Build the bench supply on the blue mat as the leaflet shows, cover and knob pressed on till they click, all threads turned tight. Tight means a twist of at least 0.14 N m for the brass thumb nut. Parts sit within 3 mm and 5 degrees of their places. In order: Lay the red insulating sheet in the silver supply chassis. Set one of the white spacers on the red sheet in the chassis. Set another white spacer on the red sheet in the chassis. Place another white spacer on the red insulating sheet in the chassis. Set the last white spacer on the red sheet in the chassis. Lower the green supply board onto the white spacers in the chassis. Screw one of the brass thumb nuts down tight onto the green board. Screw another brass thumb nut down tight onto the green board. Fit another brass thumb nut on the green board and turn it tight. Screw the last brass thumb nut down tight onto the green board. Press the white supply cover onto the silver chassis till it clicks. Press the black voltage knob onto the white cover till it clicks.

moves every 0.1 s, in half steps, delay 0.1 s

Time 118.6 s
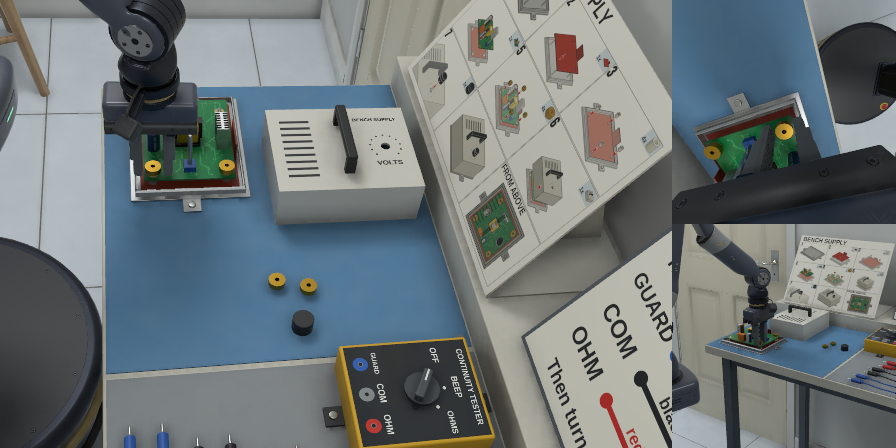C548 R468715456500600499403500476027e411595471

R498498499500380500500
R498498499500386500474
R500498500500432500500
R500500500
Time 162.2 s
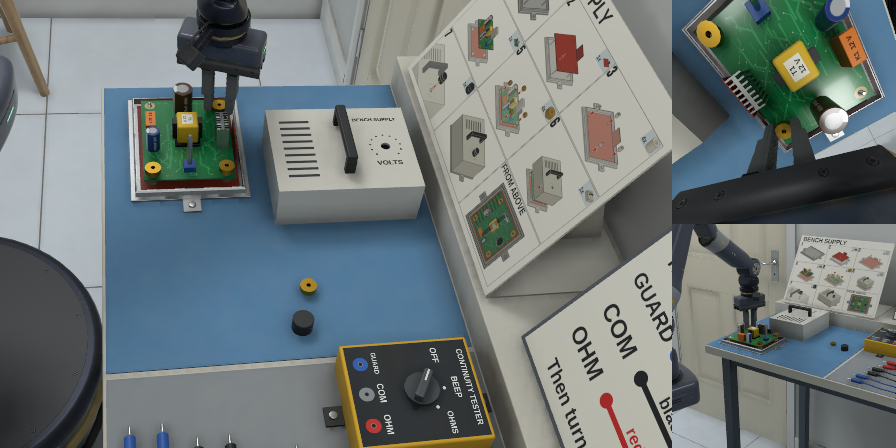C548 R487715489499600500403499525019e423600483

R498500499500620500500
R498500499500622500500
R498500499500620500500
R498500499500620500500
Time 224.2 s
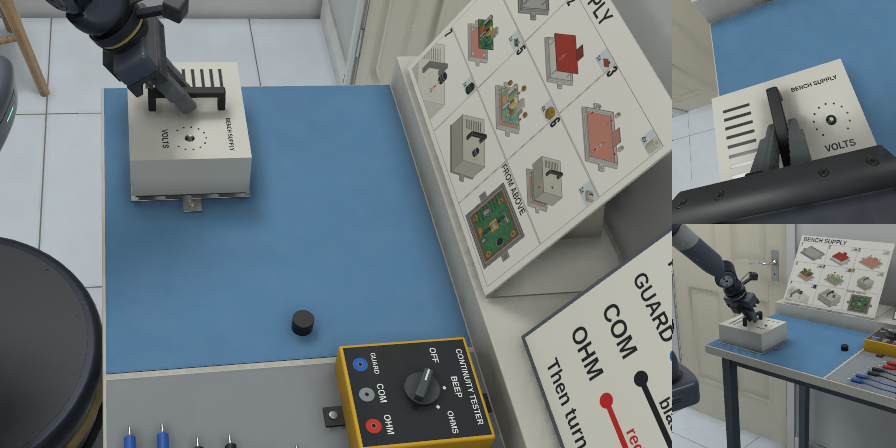C548 R478701475556582508516498401014e389589477

R499508497
R499508497
R499510497
R498512499
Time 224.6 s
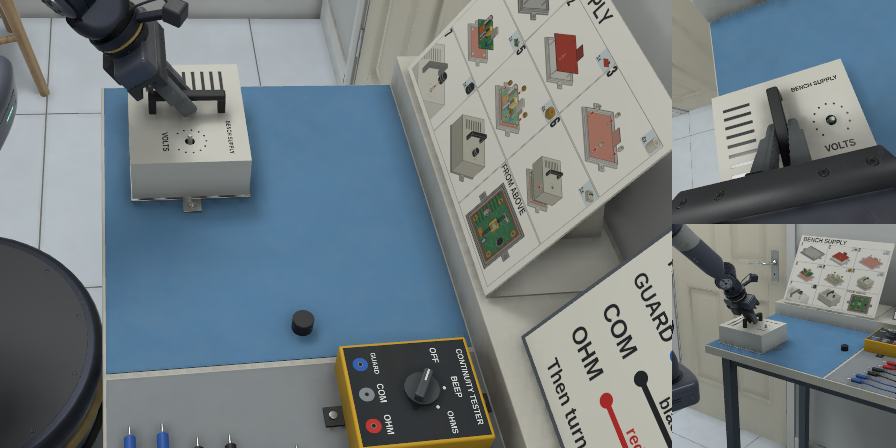C548 R478702475556582508516499401014e390589477

R498516499
R498518499
R498520499
R498524499
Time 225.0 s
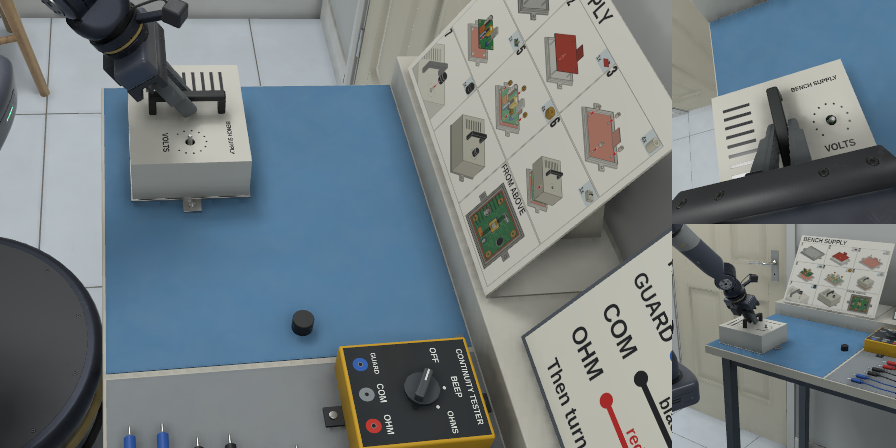C548 R478702475557582508516498401014e391589477

R498526499
R501500498499500502500
hold
R499500497
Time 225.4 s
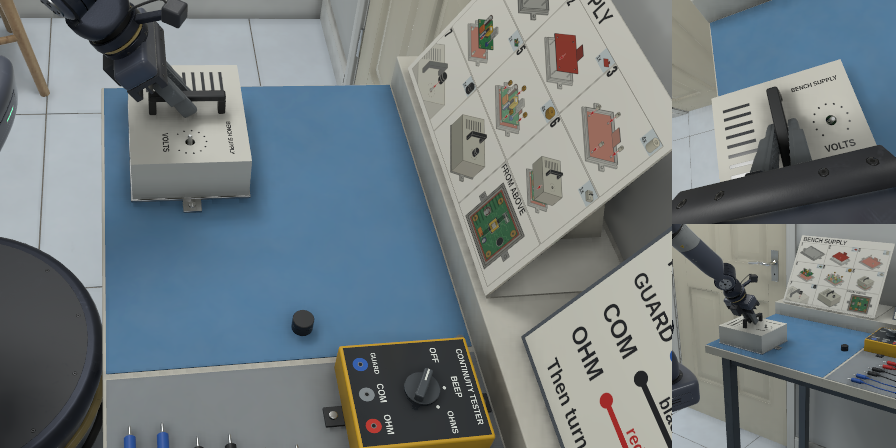C548 R478703475557582508516498401014e390589477

hold
hold
hold
R497498497499500502500
hold
hold
R498498499500500500500
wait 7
R498498499500500500514
hold
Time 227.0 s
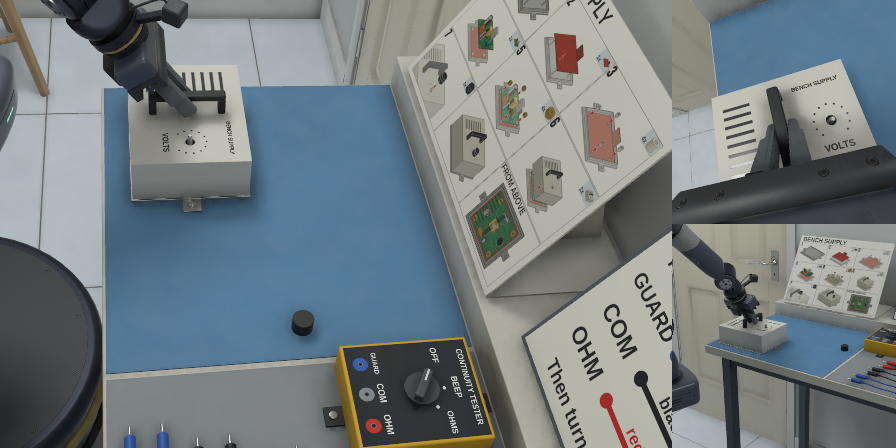C548 R478703475556582508516499401014e390589477

R498500499
hold
hold
hold
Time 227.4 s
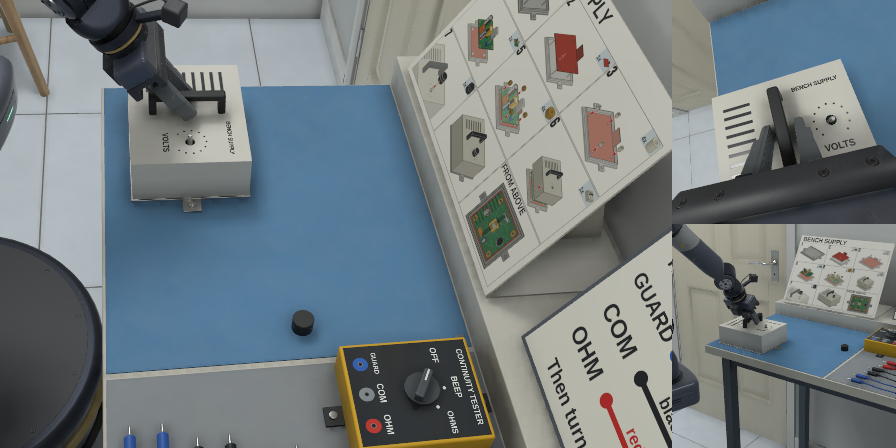C548 R478702475556582508516498401028e390589477

R498478499499500502500
R499458497
R504450489499502502500
R512454474500502500503
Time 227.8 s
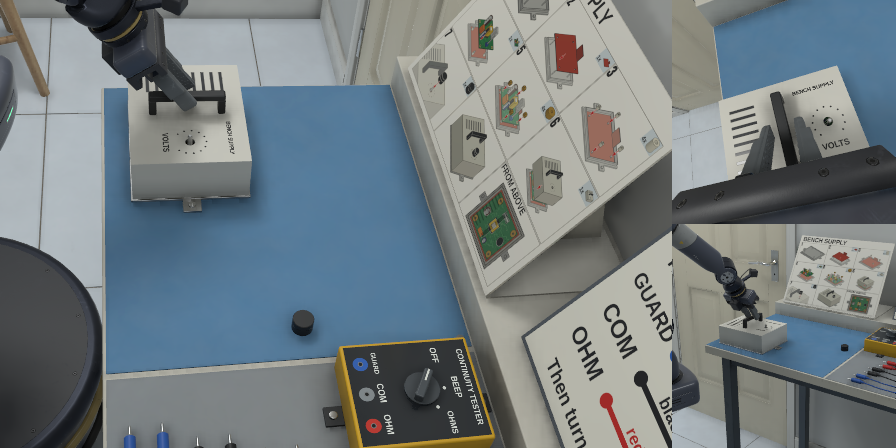C548 R478697474556583508516498401028e386589477

R528472448500504500500
R543488424500508500504
R553498411500510500500
R553500409501510498500
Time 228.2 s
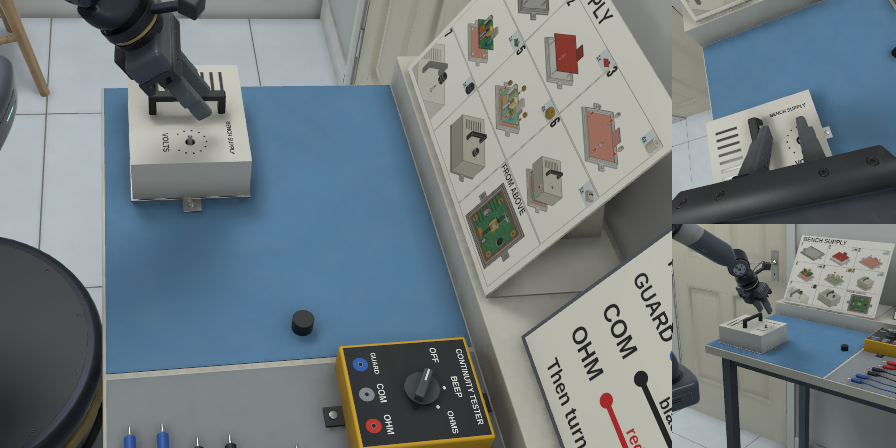C548 R485692462556583506512499401032e387589476

R551500410501508498500
R551498408501508498504
R551498410500510500500
R551500410498510499500
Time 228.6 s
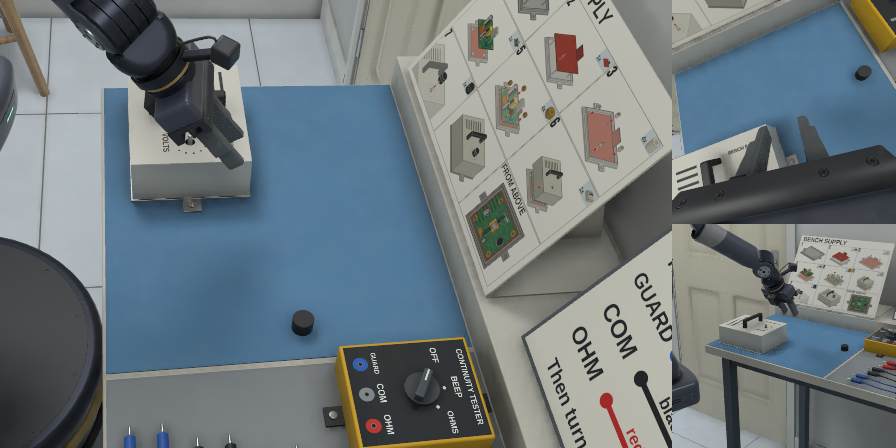C548 R498692440557582502505500400036e403592467

R549508409499510497500
R547518413501510498500
R545534419500510500500
R543550426498510499500
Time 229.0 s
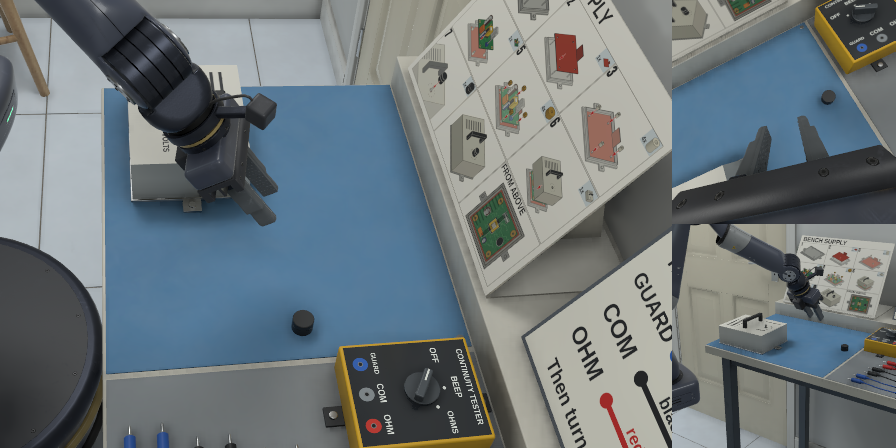C548 R507695423557582499499500400036e412597460

R540558427499510497500
R536558432499508497500
R529548445501508498500
R522536459
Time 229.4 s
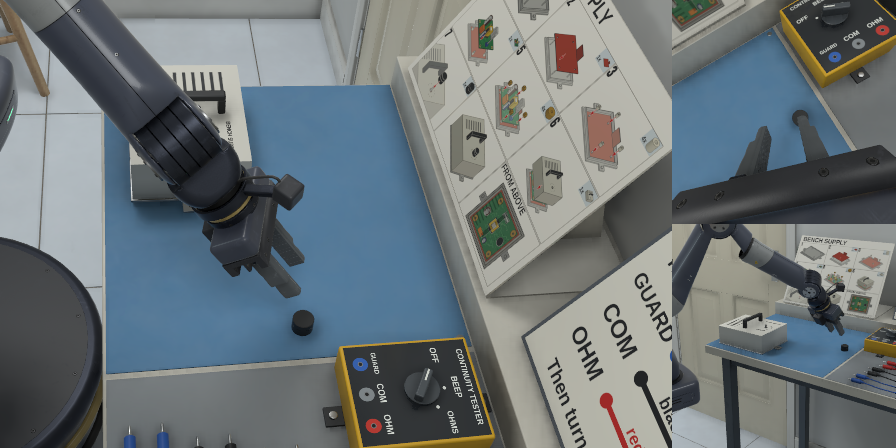C548 R516708408557582495492500400036e424606449

R510518478
R502506494498502499500
hold
hold
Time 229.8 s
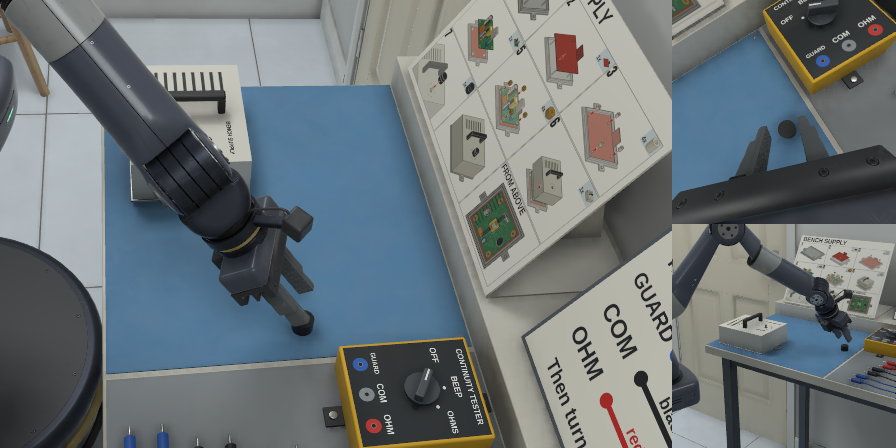C548 R518711404557582494490500401036e429611445

hold
hold
R497496501
hold
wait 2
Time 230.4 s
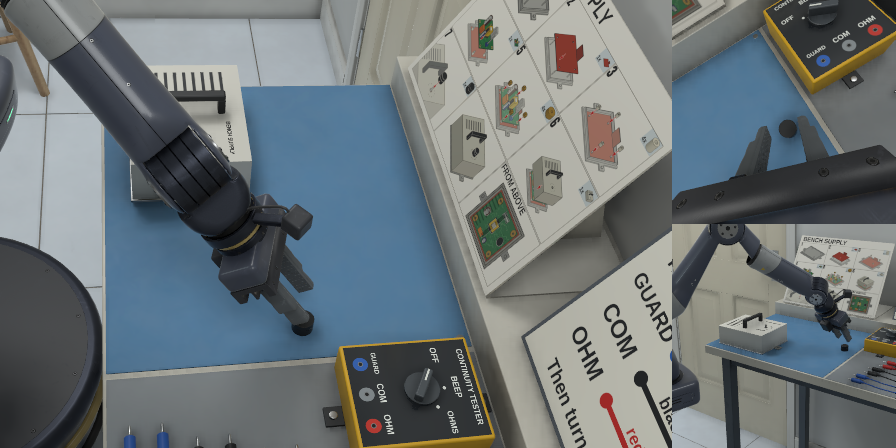C548 R518711404557582494490500401036e429611445

R504518500
R510538497501500498500
R508542496
R503532499
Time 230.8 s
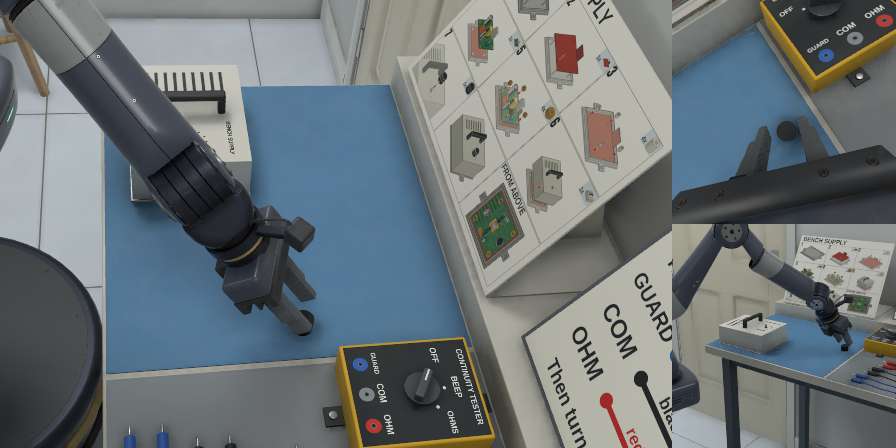C548 R519718403558581494490500401036e432614443

R500518500
R497506501
hold
R497498501500500500464
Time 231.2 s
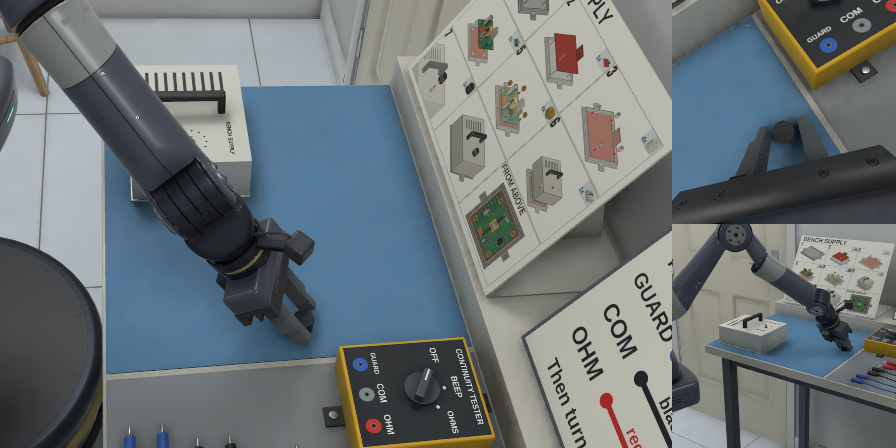C548 R520720403558581494490500401036e433615442

hold
hold
hold
hold
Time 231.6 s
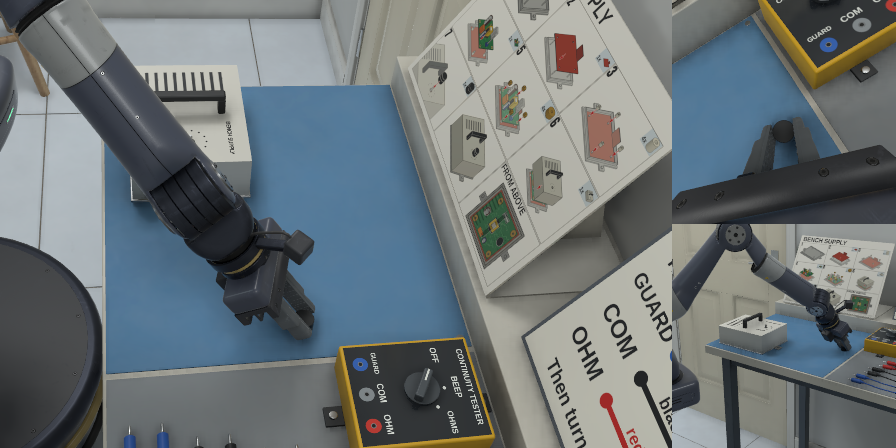C548 R519720403558581494490500401025e433615442

hold
R493478508500498500500
R483460517
R466452539500496500500
R453456557501494498500
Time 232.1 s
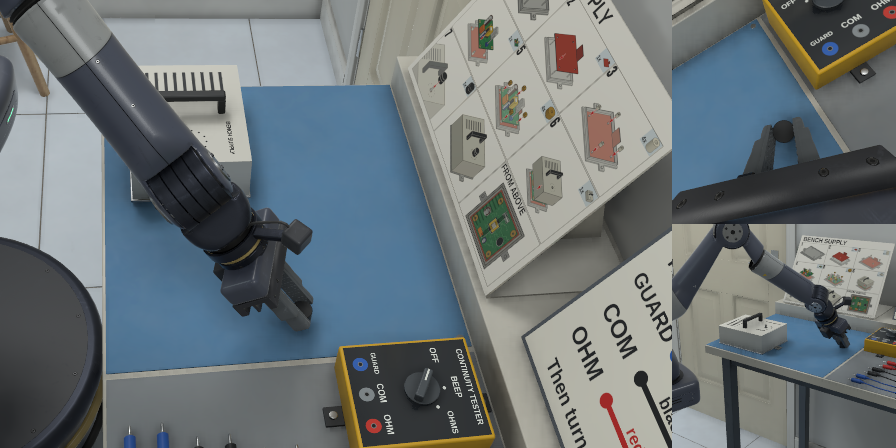C548 R518716405558581495491500400025e430612444

R444454569501492498500
R440458574500492500500
R439466578500492500500
R436474579500492500500
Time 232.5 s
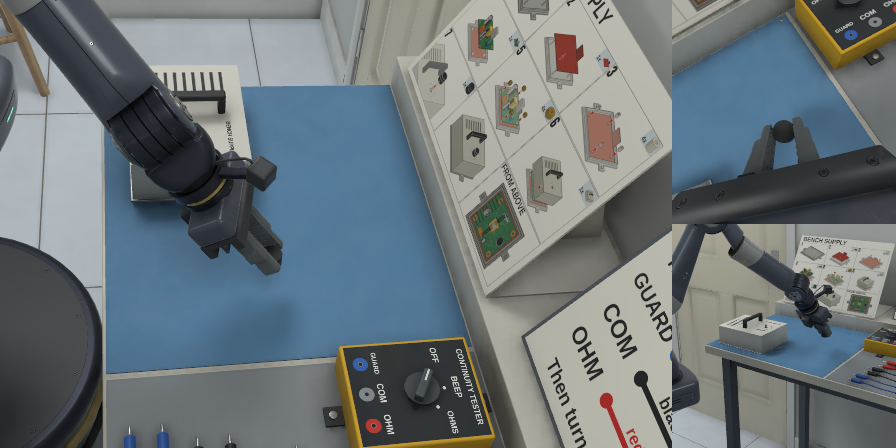C548 R507707419559581497496500400025e419601453

R434478580502492501500
R436480579502494501500
R436480581500492500500
R436480581500492500500
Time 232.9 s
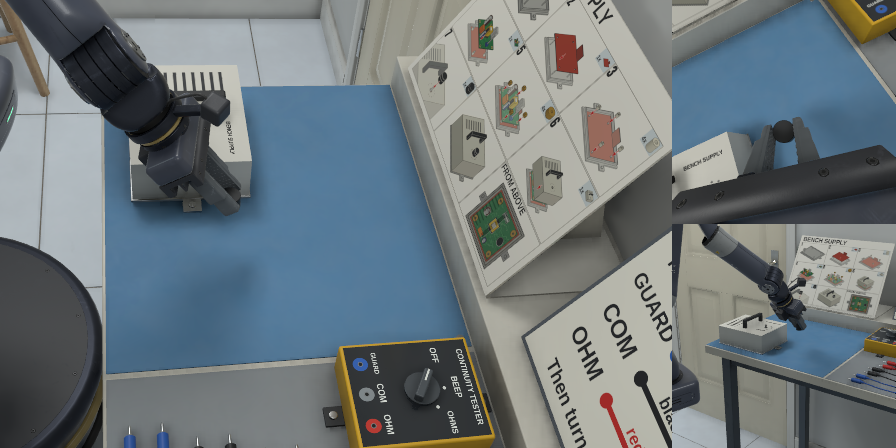C548 R493701436559581500501500400025e406594464

R436482581502492501500
R438486575501492503500
R450498560
R467508541500496500500
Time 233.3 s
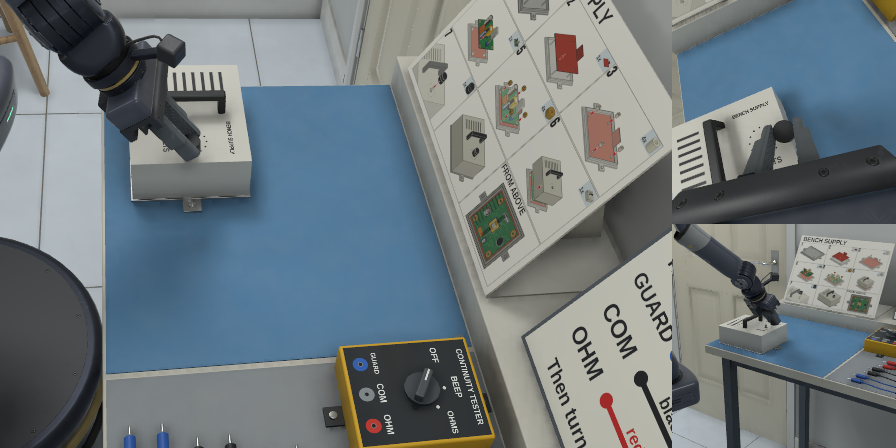C548 R480697453559581503506500400025e390589474

R483510522
R493504506
hold
hold
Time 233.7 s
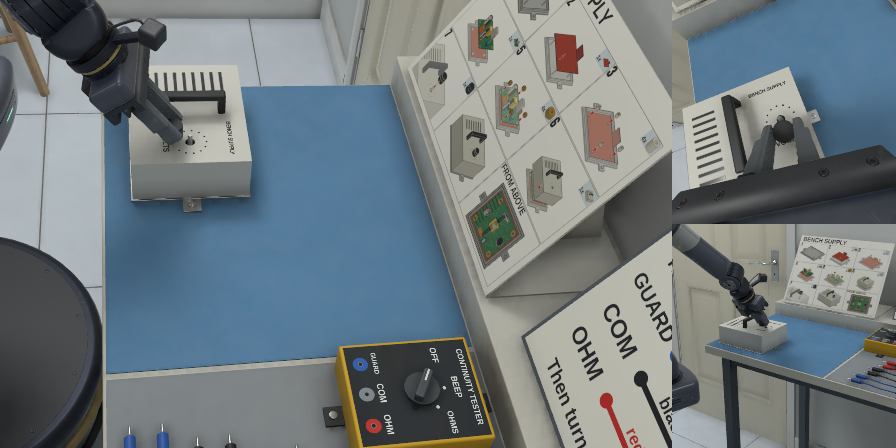C548 R475699459559581504508500400025e386589476

hold
hold
R503500499
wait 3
R503500499
R506500500
